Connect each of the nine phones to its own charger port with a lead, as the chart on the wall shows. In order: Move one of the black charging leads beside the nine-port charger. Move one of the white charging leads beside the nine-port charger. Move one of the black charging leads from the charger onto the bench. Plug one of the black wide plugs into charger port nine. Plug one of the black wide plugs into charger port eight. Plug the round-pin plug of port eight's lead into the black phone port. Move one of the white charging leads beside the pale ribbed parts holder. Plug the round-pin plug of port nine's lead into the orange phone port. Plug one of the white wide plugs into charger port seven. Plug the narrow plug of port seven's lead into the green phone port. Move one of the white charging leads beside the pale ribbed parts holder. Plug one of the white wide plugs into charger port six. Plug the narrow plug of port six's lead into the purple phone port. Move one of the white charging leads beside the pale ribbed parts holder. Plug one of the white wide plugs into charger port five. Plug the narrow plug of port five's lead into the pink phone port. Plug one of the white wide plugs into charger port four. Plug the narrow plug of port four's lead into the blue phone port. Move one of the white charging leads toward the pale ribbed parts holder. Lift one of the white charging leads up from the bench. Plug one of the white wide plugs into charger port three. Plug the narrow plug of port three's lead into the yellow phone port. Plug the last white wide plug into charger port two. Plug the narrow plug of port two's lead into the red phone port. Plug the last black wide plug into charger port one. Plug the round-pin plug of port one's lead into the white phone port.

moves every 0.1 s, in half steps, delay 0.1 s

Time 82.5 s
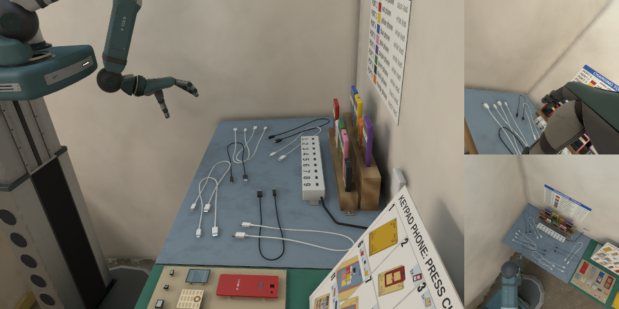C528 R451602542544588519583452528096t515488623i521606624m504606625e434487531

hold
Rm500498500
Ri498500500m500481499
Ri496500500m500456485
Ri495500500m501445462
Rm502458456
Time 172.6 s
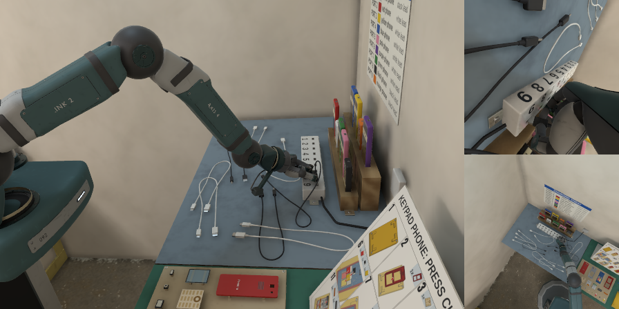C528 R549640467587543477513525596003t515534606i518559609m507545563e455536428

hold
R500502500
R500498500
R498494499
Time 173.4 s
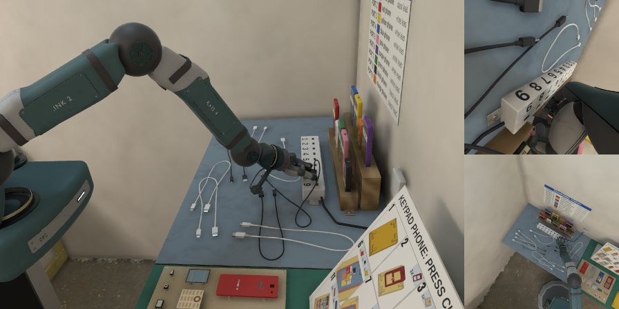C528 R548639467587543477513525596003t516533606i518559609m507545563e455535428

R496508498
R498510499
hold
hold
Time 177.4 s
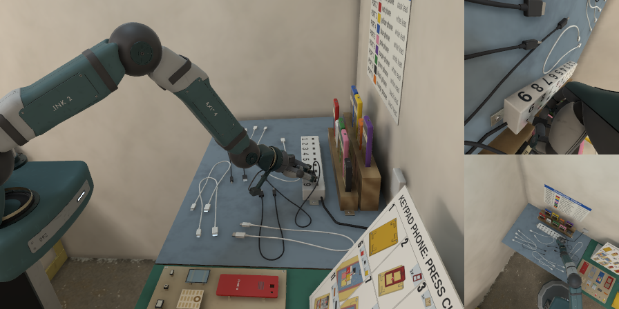C528 R548639466588543477513525596003t515533607i518559609m507545563e455534428

hold
hold
hold
R499504497
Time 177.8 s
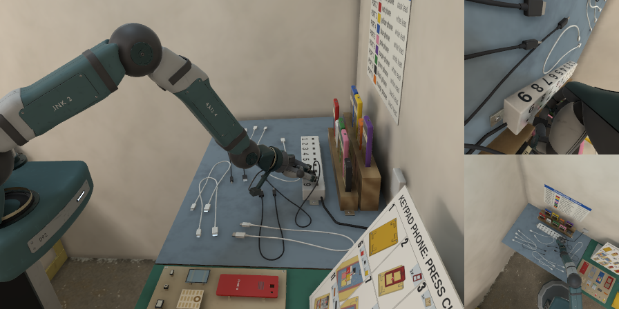C528 R548640466588542477513524596003t515534606i518559609m507545563e455535428

R499500497
R501496498
R504494500
R506494502
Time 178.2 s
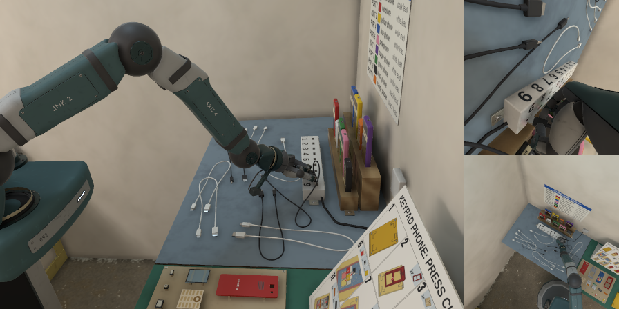C528 R548639466587543477513525596003t515533607i518559609m507545563e455534428

R507498503
R506502502
R501506503
R499508502
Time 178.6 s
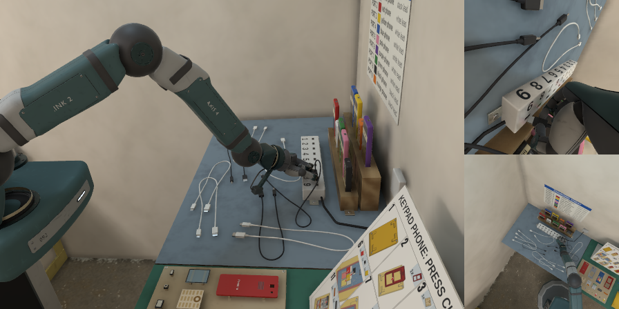C528 R549639467587543477513525596003t515533607i518559609m507545563e455535428

R500508500
R501506498
hold
hold
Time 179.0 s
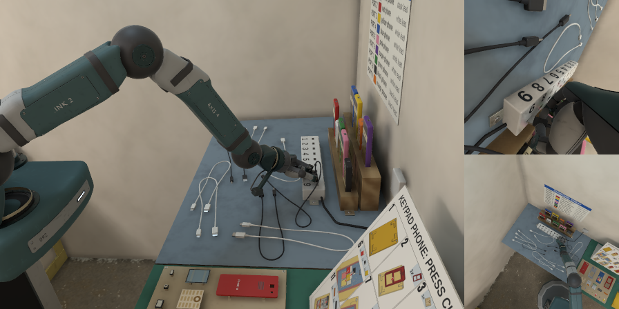C528 R549640467588543477513525596003t515533606i518559609m507545563e455536428

R501500498
R501494498
R499492497
R496492498
hold
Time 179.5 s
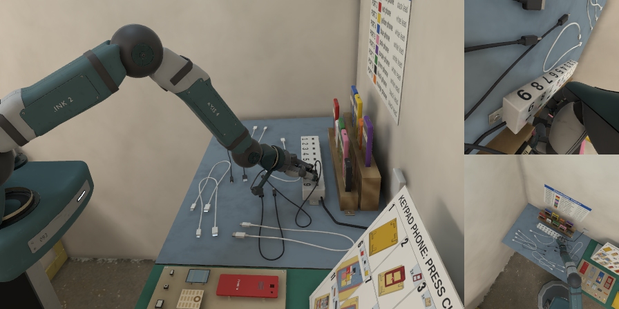C528 R549639467587543477513525596003t515533607i518559609m507545563e455535428

R497502501
R500508500
R500510500
hold
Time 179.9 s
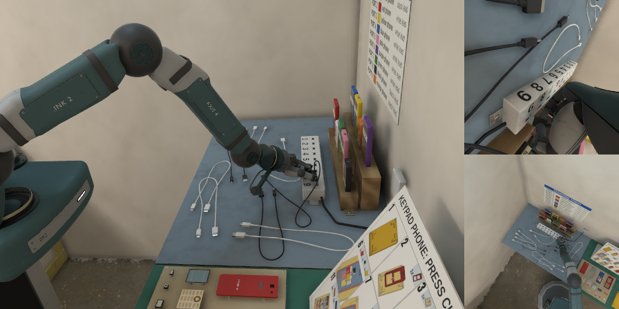C528 R548640467587543477513525596003t515533607i518559609m507545563e455535428

R498504499
hold
hold
R498498499
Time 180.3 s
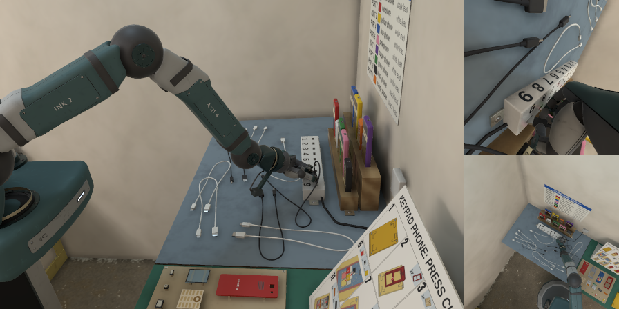C528 R549640467588543477513525596003t515534606i518559609m507545563e455536428

R498492499
R500486500
R500484500
hold
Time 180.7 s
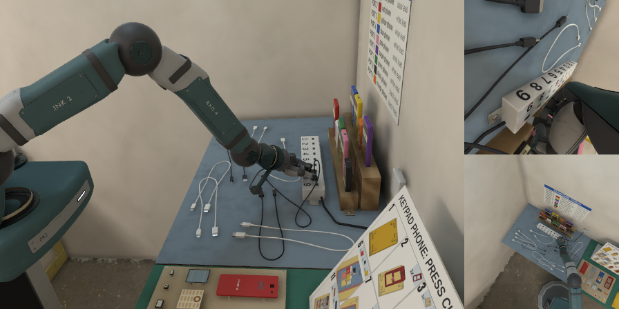C528 R548638467587543477513525596003t515533606i518559609m507545563e455534428

hold
R501500498
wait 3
R502502501500502504500
R503506503501502509500
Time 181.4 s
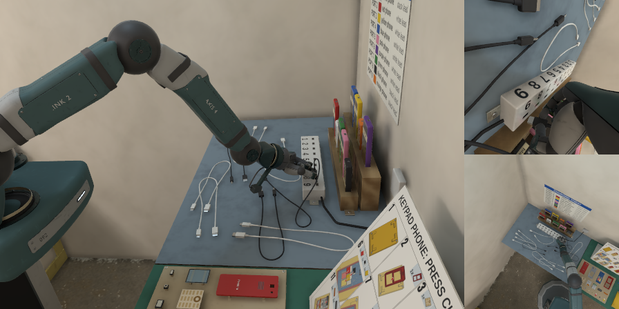C528 R548638467587543477513525596003t515533606i518559609m507545563e454534428

R505508504501502509500
R504510502500502506500
R502512501
R500510500
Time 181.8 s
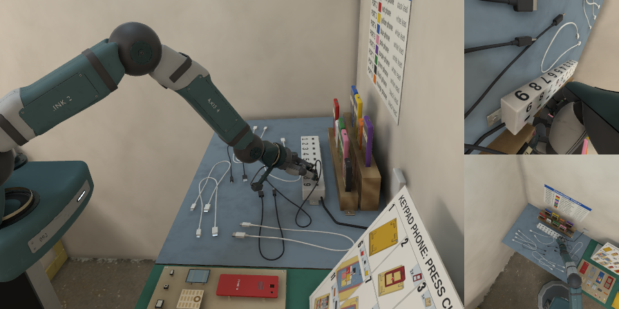C528 R549640467585547476513525596003t515533606i518559609m507545563e455534428

R498506499
hold
hold
R500508500
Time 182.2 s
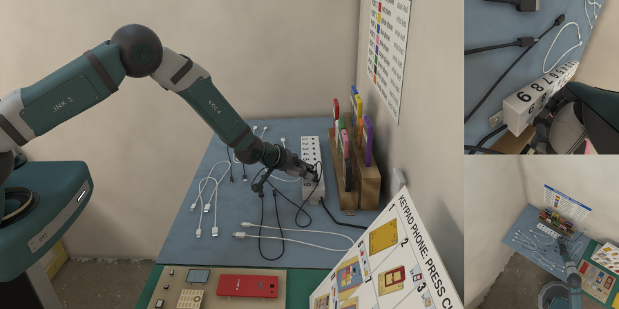C528 R549640467585548476513525596003t515534606i518559609m507545563e455535428

R499510497
R499512497
R499514497
R499514497
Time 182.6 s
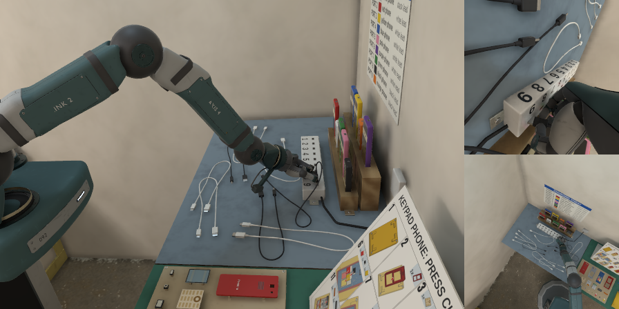C528 R549641467585547476513525596003t514534606i518559609m507545563e455536428

R499514497502502501500
R500514496513508499500
R499512491528514496500
R499510491535518495500t506518491i505480485
